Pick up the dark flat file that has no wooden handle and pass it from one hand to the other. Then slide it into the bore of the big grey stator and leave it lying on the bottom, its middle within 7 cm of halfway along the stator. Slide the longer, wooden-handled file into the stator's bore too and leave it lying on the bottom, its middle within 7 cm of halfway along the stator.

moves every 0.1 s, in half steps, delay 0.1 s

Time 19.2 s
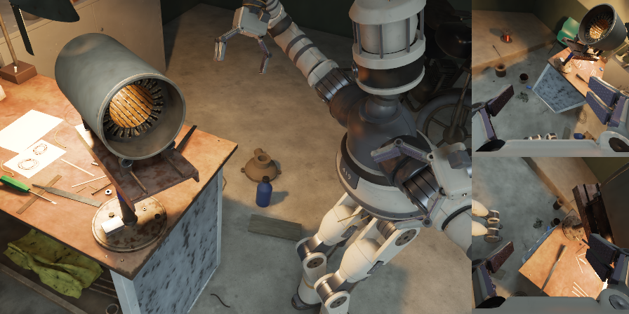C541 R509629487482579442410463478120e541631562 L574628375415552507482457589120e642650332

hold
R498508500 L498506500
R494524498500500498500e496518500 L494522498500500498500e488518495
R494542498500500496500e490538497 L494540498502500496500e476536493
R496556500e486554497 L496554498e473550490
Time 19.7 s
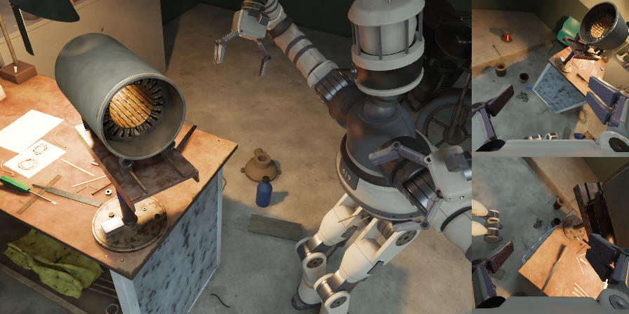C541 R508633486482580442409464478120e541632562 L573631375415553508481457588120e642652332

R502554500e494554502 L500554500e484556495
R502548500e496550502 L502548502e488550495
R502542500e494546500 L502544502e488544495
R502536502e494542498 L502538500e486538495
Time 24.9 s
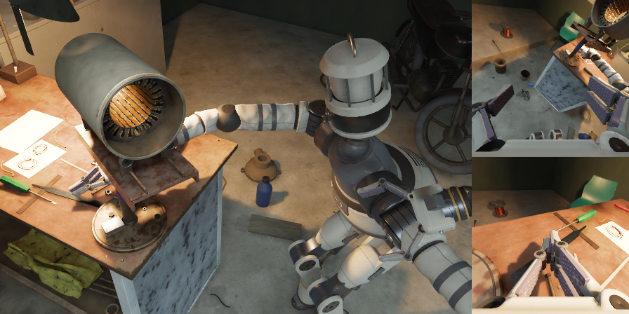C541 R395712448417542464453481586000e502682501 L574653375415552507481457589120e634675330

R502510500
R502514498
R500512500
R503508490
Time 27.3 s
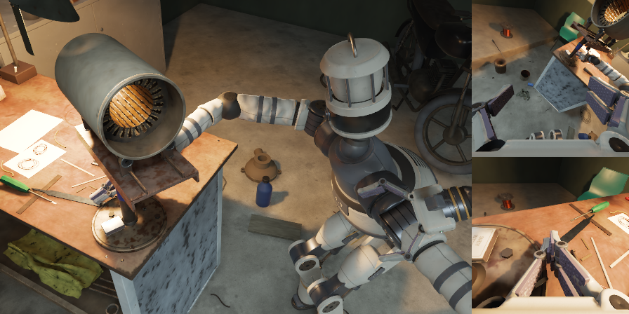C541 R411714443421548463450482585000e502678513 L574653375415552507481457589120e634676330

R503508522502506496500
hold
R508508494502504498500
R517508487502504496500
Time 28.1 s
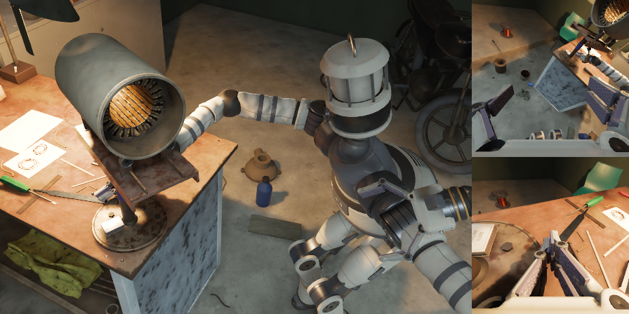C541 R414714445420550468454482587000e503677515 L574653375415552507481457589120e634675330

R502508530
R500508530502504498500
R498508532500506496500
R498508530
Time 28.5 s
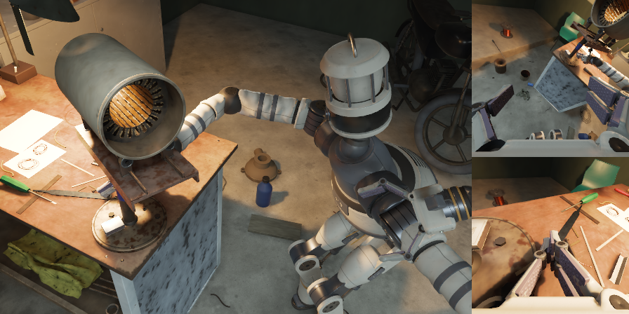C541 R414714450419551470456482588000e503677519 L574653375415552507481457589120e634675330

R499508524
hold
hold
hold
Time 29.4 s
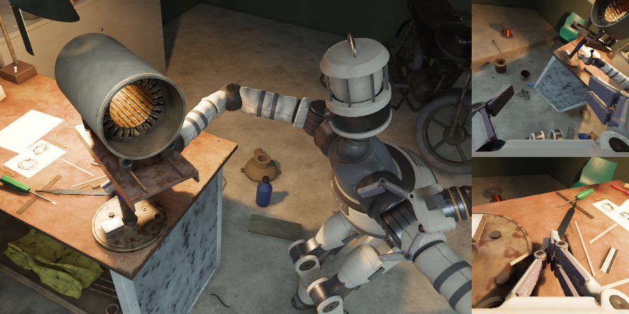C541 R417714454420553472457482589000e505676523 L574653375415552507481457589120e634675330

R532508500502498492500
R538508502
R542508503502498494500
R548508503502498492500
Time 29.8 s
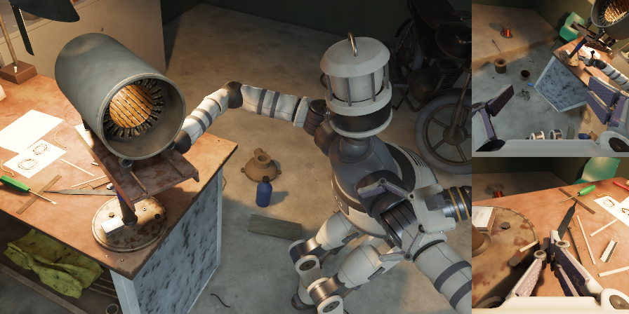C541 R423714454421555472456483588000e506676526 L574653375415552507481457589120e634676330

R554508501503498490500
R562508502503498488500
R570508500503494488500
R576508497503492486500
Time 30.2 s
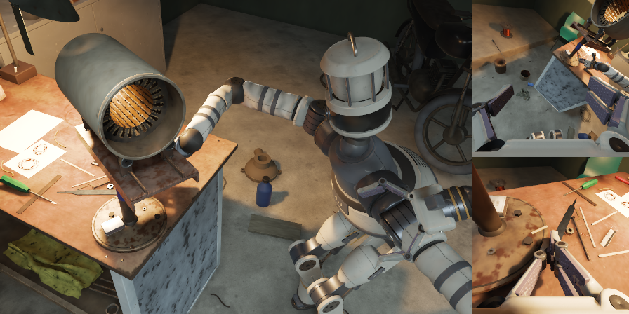C541 R433714455423558473456483588000e508674531 L574653375415552507481457589120e634675330

R574508496505494486500
R570508498505494486500
R570508500505494486500
R570508500507496484500
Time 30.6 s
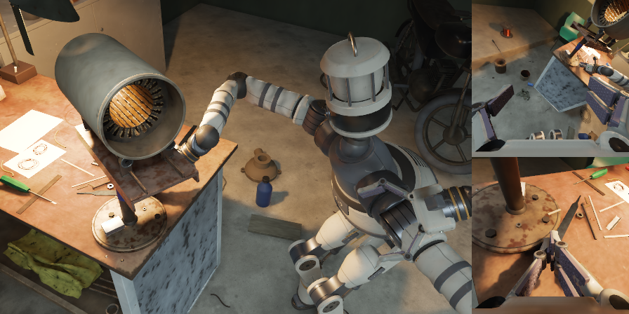C541 R448714455429564471451484585000e510672536 L574653375415552507481457589120e634675330

R568508498507496482500
R562508500507496484500
R556508499505496486500
R548508499505496488500
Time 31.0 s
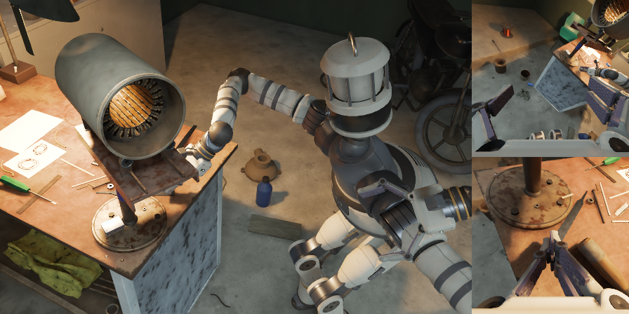C541 R461714455436571472447485583000e511670537 L574653375415552507481457589120e634675330

R542508501505496488500
R538508500505498490500
R534508500503498490500
R530506498502498492500
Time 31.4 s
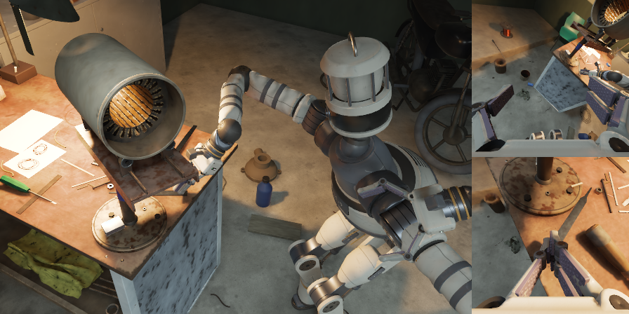C541 R470714455441576473444486582000e512668538 L574653375415552507481457589120e634675330

R526506500502498492500
R524506499502498494500
R520506503502498494500
R511506519504500492500
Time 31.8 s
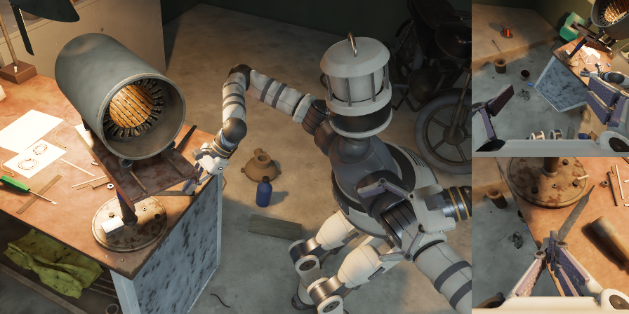C541 R475714455444578473443487581000e512667538 L574653375415552507481457589120e634675330

R502508536505500490500e514512529
R493508548505500490500
R493508548505500490500
R504508532505500490500
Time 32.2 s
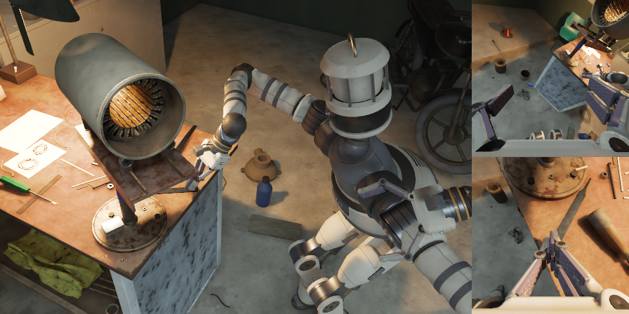C541 R476714461448582474441488580000e514668542 L574653375415552507481457589120e634676330

R521508517507500490500
R531508510507500490500
R529508510505500488500
R515508521505500488500
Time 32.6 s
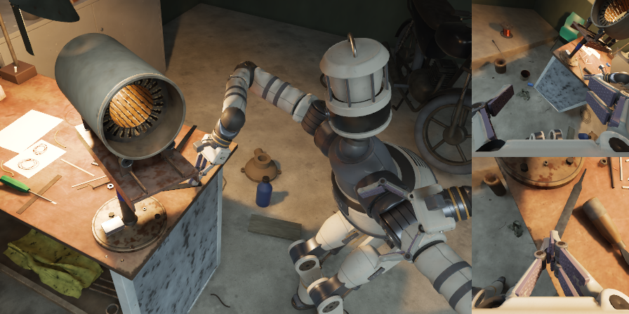C541 R479714465453585477441489580000e516668545 L574653375415552507481457589120e634675330

R502508530505500488500
R508508529507500490500
R519504519507502490538
R513492509505506488500
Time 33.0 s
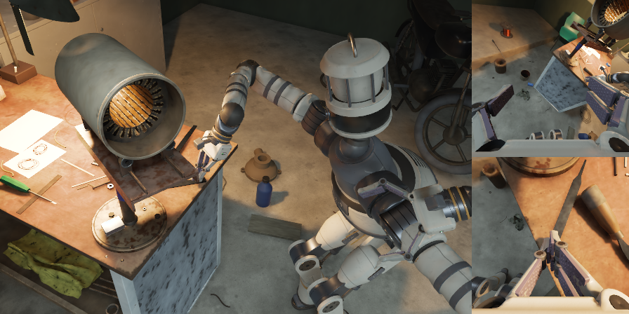C541 R481714470459589479440491579000e518667548 L574653375415552507481457589120e634675330

R496478500505510486500
R476478495505516480500
R464490492508522474500
R460500492508524470500
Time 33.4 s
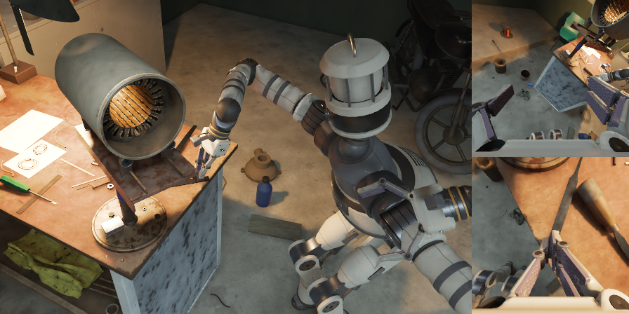C541 R481711470467593485445494583011e516665544 L574653375415552507481457589120e634675330

R460502492508526470500
R460500492508526470500
R460500492510524473500
R466500494507520478500
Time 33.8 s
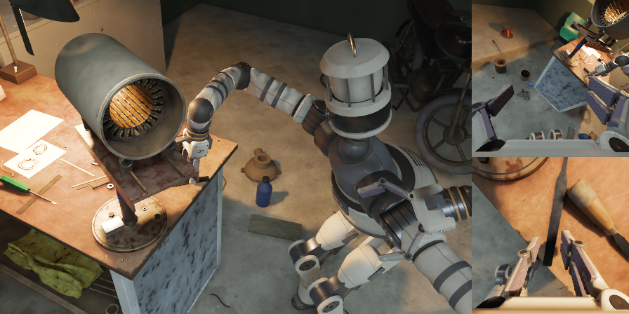C541 R473712469487599495460499592038e510662532 L574653375415552507481457589120e634675330

R476500497505516484500
R488500497502510492500
hold
hold
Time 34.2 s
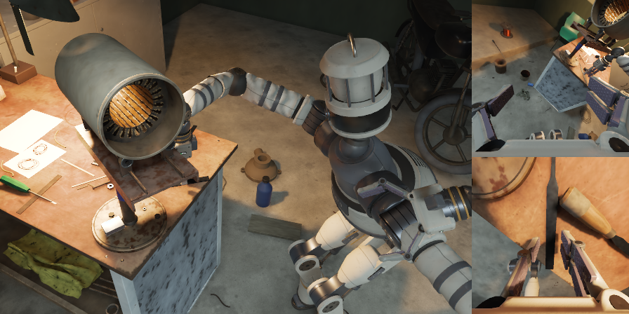C541 R468711468500600500470500596038e507662523 L574653375415552507481457589120e634675330

hold
R496514502
R494526500500502500500
R496526500
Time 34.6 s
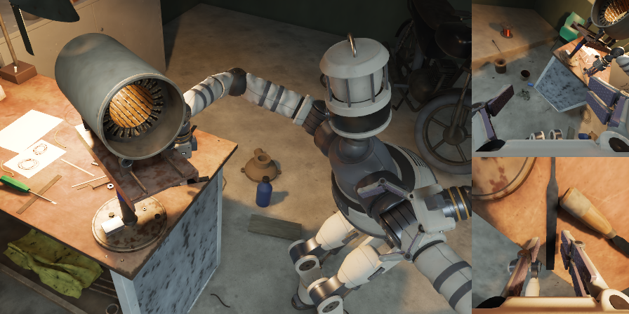C541 R468712467499600500471500596038e507662523 L574653375415552507481457589120e634675330

R498518500
R500514500
R500510500
R500506500
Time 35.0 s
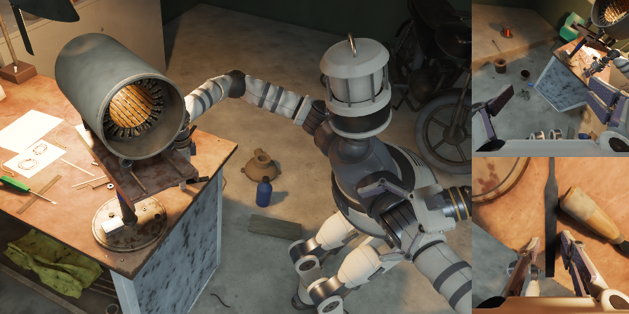C541 R467717467499600500472500596038e506664523 L574653375415552507481457589120e634675330

R500506500500500500462
hold
hold
hold
hold
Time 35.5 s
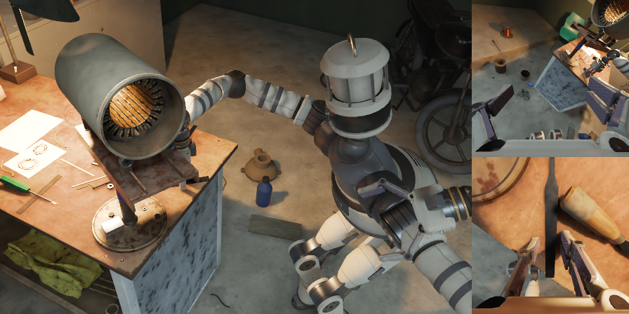C541 R467717467499600500472500596038e506664522 L574653375415552507481457589120e634675330

hold
hold
hold
R506486496 L490502503506502498460
R514466493 L480502505510506497460
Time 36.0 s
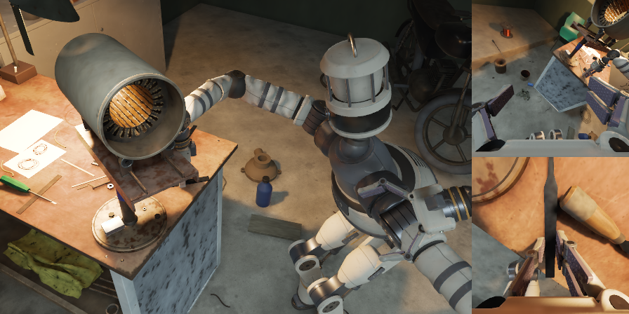C541 R467717467499600500472500596019e506664523 L574653375415552507481457589120e634675330

R529442492498496500500 L474502506514508493460
R543434493498492500500 L473504508516508493500
R547442487494480500500 L467504510520508493500
R543458477492468502500 L465504510522508493460
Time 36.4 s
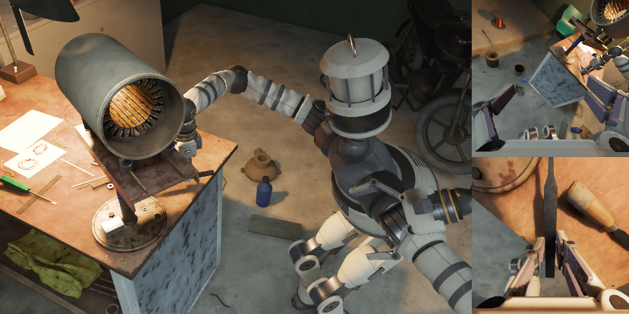C541 R472707466499600499469501595019e508659524 L569654376418555516484450585109e633676330

R540468470490462501500 L463504512523510491460
R538470470488462501500e502498504 L463506512521510491500
R540472470488464501500e500504504 L461506512521510491500
R540472470488462501500e500502502 L461504512523510491500
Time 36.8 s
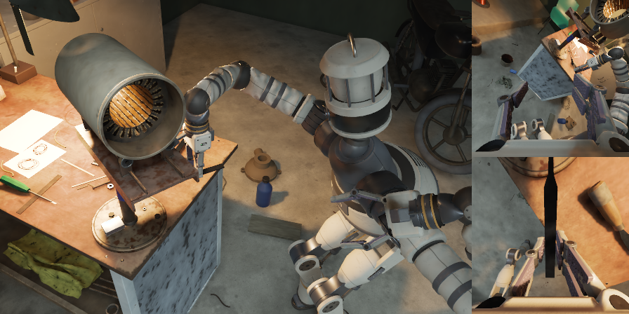C541 R480700462498600493450505587019e509657526 L562655378422556529485440578080e632675329

R540472470488462501500e502494500 L463504512523510491500
R540472470488462501500e502494500 L463504512523510491500
R540472472488462501500 L463504512523508491500
R540472472490462501500 L461504510523508491500
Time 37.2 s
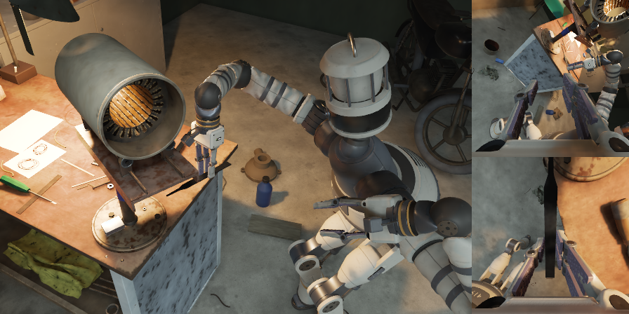C541 R489694455500599484427511567019e510657526 L553656381430556544486428568045e630674328

R540472472490462501500 L463504512522510493500
R538472470488464501500 L463504512522510493500
R540472470488462501500 L463504512523510491500
R540472470488464501500 L461504510523508491500
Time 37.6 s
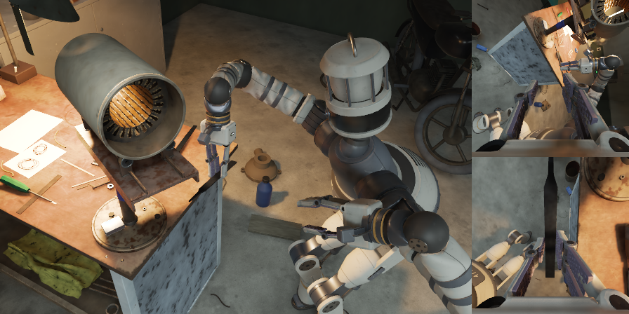C541 R497688449504597477411514544019e509655524 L546657384437552558486419557045e626673328

R540472470488462501500 L463504510523508491500
R538472472488462501500 L463504510523508491500
R540472472488462503500 L467502510520508493500
R540470470488464501500 L469502508518508493500
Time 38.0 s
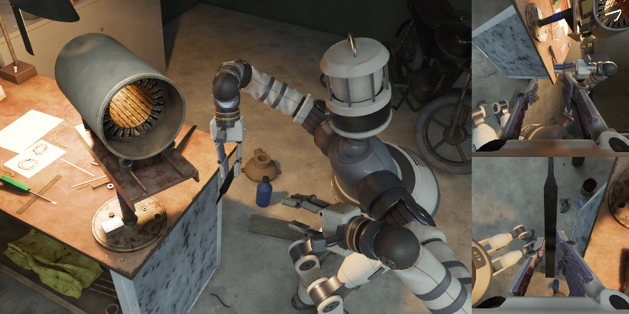C541 R505682443509595471403515517019e509654522 L538657386444546570483412544045e621671327

R540472472490464501500 L476502507514506495500
R538474472490464501500 L480504505512504495500
R531478478490470501500 L488502503
R525482483492478502500
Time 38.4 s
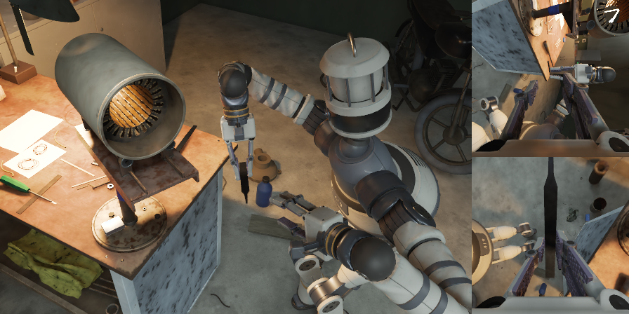C541 R514677437516593467401513491019e508653517 L532658387450540577481408535045e617670326

R513490491496488500500
R504496496498496500500
hold
hold
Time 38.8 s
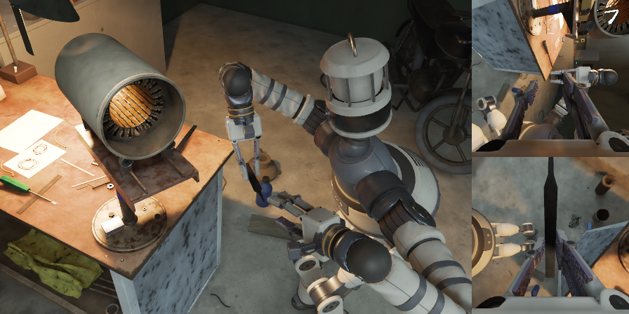C541 R517674435519592466403512480019e508653515 L532658387450539577481408534045e616670326

R500494500 L502494500500502500500
R502480500e508474504 L502480500500502502500e502482502
R502462500500500502500e515448509 L504462502e504462502
R502446502e519432509 L504446502e506446504
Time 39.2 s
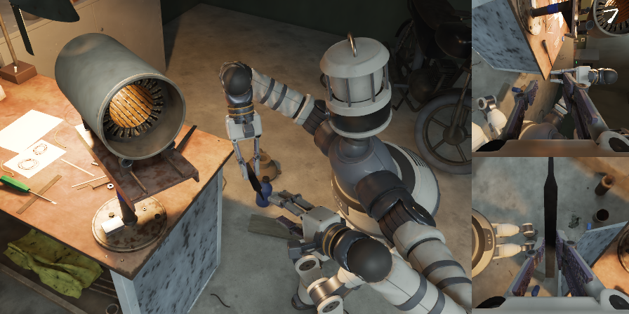C541 R517673435519592465403513480019e509651515 L532656387451539578481408534045e616669326

R502442502e520432507 L502442500e502444504
R500446500e518438505 L500446500e504446504
R500454500498500502500e516444505 L500456500e506450504
R500464500e514450507 L500464500e508454502
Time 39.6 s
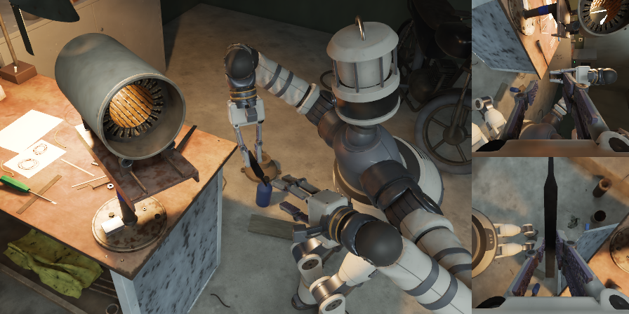C541 R517663435518592465403512480019e513637516 L533646388450539578482408534045e617658327

R498468500500500500500e514450507 L498468500e510454503
R496478500500500498500e512454505 L496480500e512456503
R496496500e506476502 L496498498500500498500
R498506500500500498500e502494502
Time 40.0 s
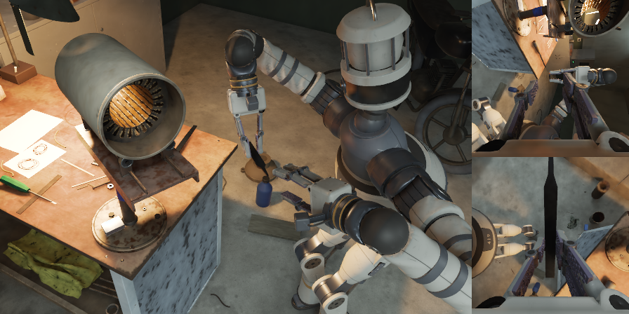C541 R517655435518592465403511480019e515627517 L532638388450538578482408534045e618648328

L498504498
L500494500
hold
R500498500 L498502508
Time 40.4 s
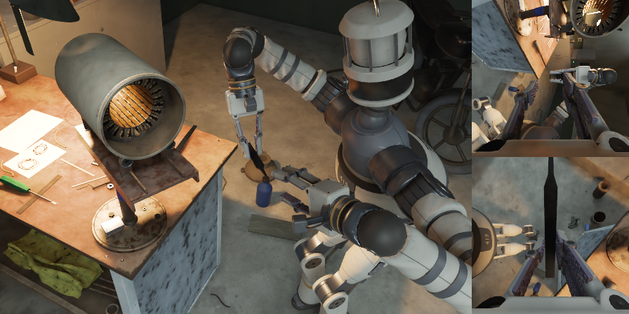C541 R517656435519592465403512480019e516626518 L532639387451539578481408534045e618648328

L484512527
L473520546498498500500
L469524552
L469524550
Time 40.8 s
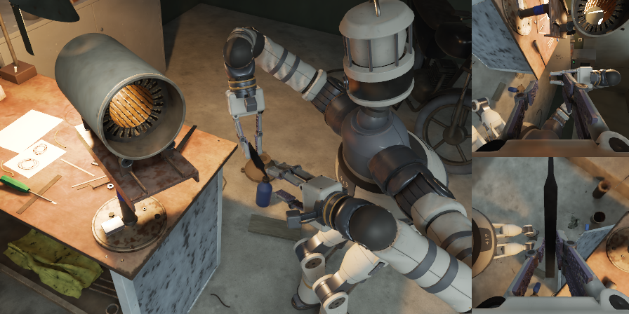C541 R517656435519592465403512480019e516626518 L529641392451539577481408534045e616647328

L473522544
L478518537
L489510521
hold
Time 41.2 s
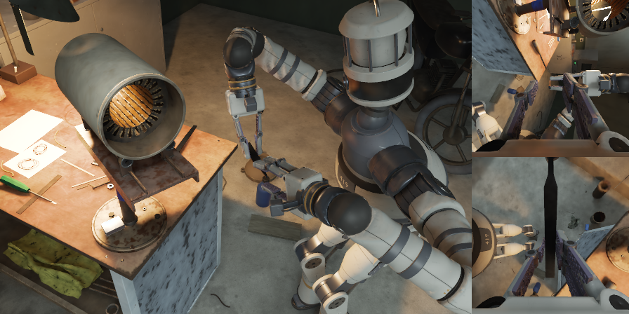C541 R517656435519592465403512480019e516626518 L523646401450540577481408535045e610644329

hold
L500498498498500500460
L500500500498500500460
L500500500500500500460
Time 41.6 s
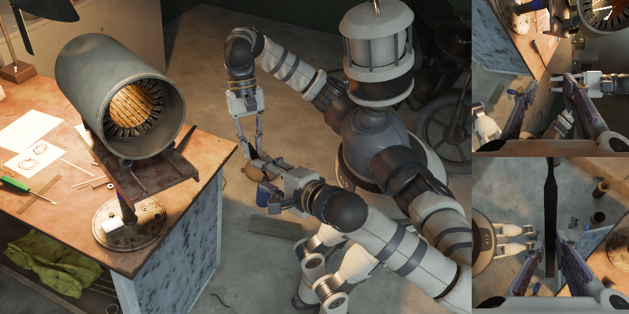C541 R517655435519592465403512480019e516626518 L523646402450540577481408535045e609644329

L500500500
L500498500500500500464
hold
hold
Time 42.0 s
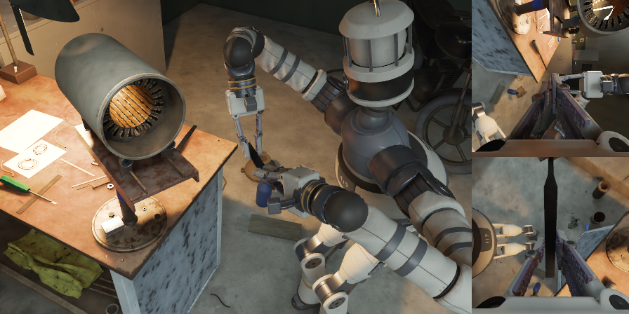C541 R517655435519592465403512480019e516626518 L523646402450540577481408535003e609644329

L500500500
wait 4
R500500500502500500525
hold
hold
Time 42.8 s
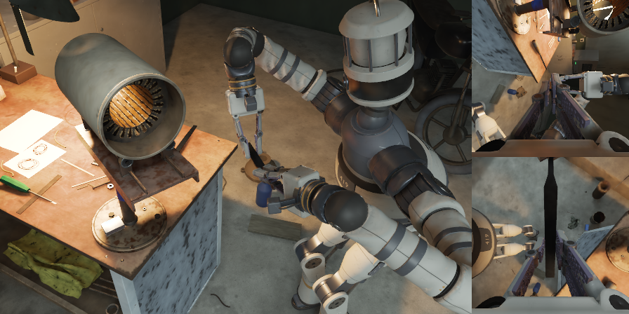C541 R517655435519592465403512480019e516626518 L523646402450540577481408535002e609644329

hold
hold
hold
L500498492
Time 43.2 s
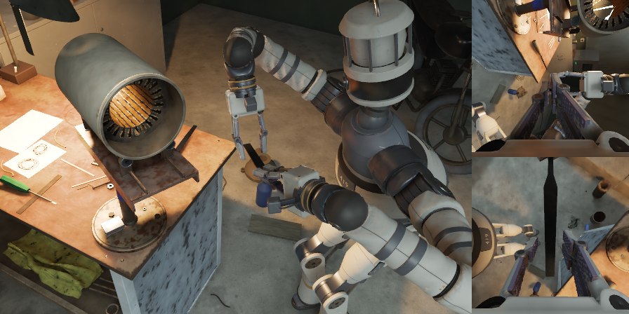C541 R517655435519592465403512480044e516626518 L523646402450541577481409536002e609644329

L506494468
L507484442502498502500
L503468422506488506500
R498496506 L495452416509478511500
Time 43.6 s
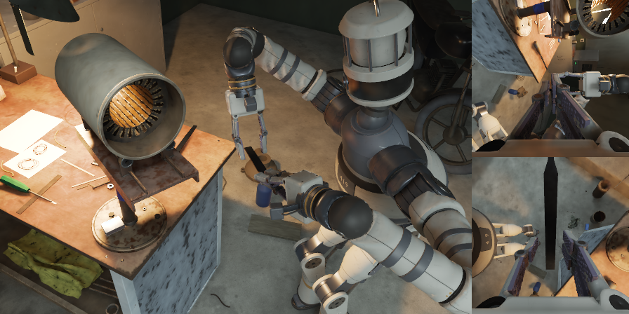C541 R517655435519592465403512480044e516626518 L524645396450540577481408535002e611645328

R490484525 L487442419511472513500
R481480547500502500500 L480436427511468515500
R470496566498508502500 L478436433513464517500
R461520580500514504500 L478434433513462517500
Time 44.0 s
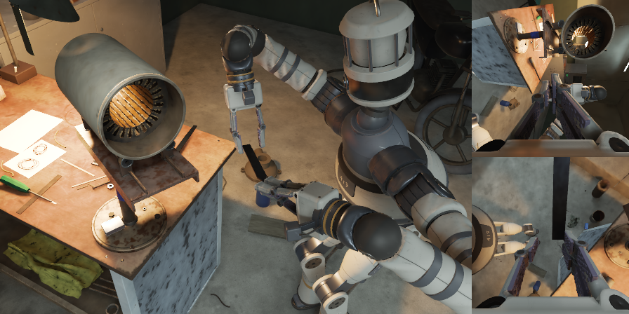C541 R515653440519592465403512480044e516626521 L522634380435531569483405526003e618648328

R455542583500520504500 L478434435513466517500
R453554581500522504500 L469436442513466517500
R451558581500522504500 L448444465513466517500
R451558579502520506500 L430454496511470515500
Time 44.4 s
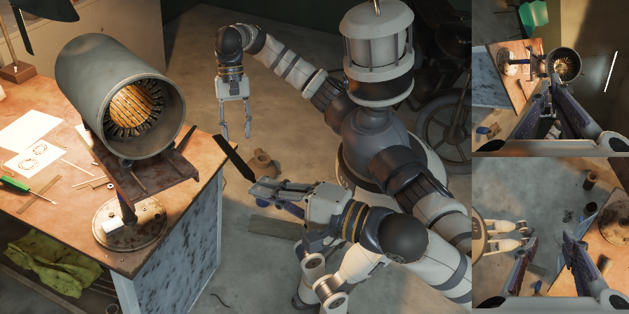C541 R506660456511592462401509493044e520633537 L516621367416517552489402514003e621648328

R445560575502522506500 L424472528507482510500
R440562569502520504503 L427488552504492506500
R434560560500518504500 L434502562500500504500
R429560554500518506500 L438510564498502504500
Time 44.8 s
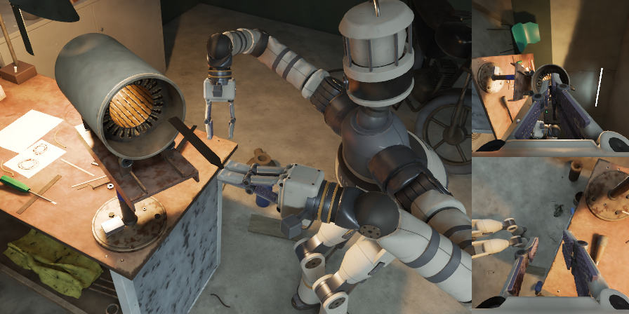C541 R497671470503592461400506506044e525642550 L504615369409509541494400508003e612640329

R423562547502518506500 L440512563496504506500
R417560541502516504500 L440512563496506506500
R412560533500514504500 L440516561496508506500
R412560527500512504500 L441518557496508506500
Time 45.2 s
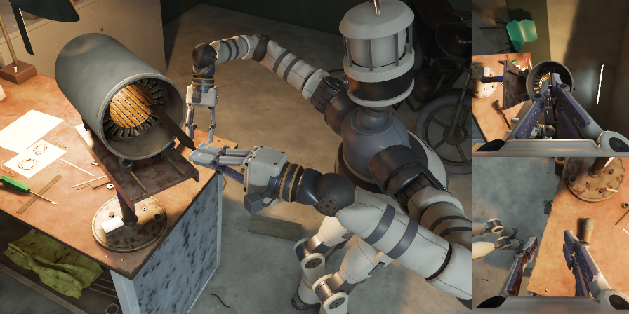C541 R479685482496592461402503519047e526647553 L489616382410506542498401510003e601633333

R412560525500512506500 L441520553494508508500
R416554523502512506500 L439520550494508508500
R431544518502510504500 L443522547494508508500
R449532513500508504500 L447524543496506508500
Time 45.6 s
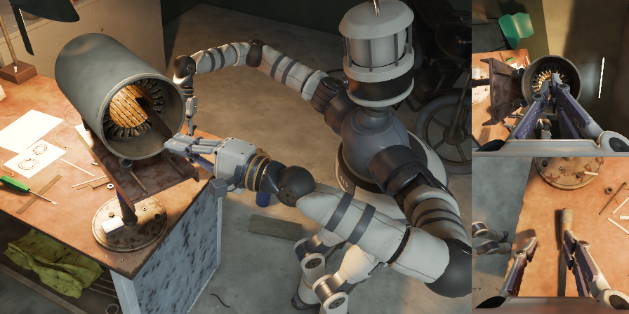C541 R462697487491592461404502527047e522651549 L477619393412504547503401515003e588631338

R474516506 L456524539496506508500
L460524540496506506500
L460526538498504504500
L458528538498504504500
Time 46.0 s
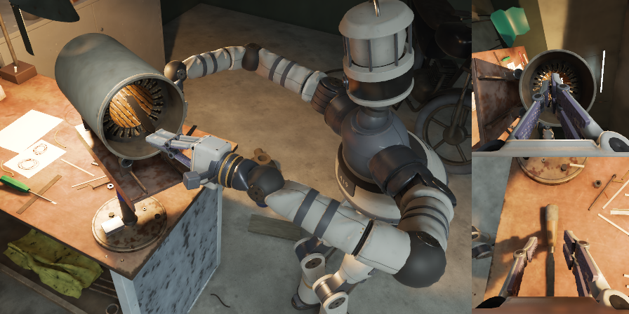C541 R456701489488591461405501530047e520652547 L467624401414502551508402518003e577633343

L462526536498504504500
L466524530498504502500
L481516517
hold
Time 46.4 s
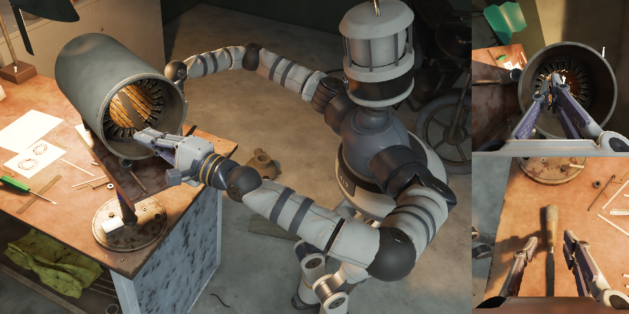C541 R456701489488591461405500530047e520652547 L460629408415500553512402518003e568637347

hold
hold
hold
hold
Le498502500
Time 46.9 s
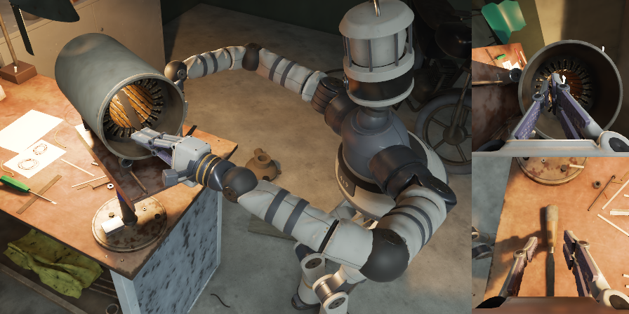C541 R456701489488591461405500530047e520652547 L459629409415499553512402517003e567638348

Re500500498 L500504504e494516498
Re500502500 L502506504494494500500e492530496
L502502502496488502500
R500500500 L502500498498486502500
